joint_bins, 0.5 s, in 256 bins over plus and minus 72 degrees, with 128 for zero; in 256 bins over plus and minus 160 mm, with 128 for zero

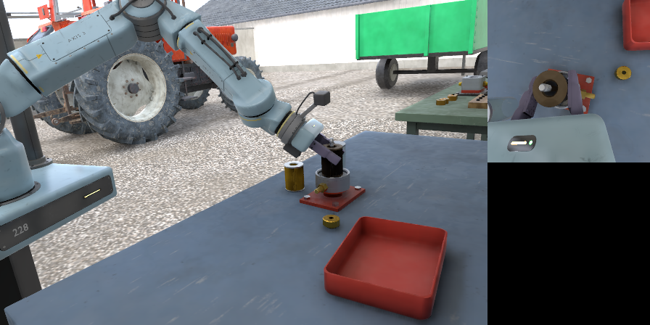R joints 126 -62 139 93 2 -13 -130, 712 267 96, 81 1 -58, 2 -100 1, 43. Torso joints 584. Base. Camera 850 -453 324, -41 86 -30, 91 40 -9

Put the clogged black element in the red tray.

129 145 129 127 113 143 124 141 128 128 128 128
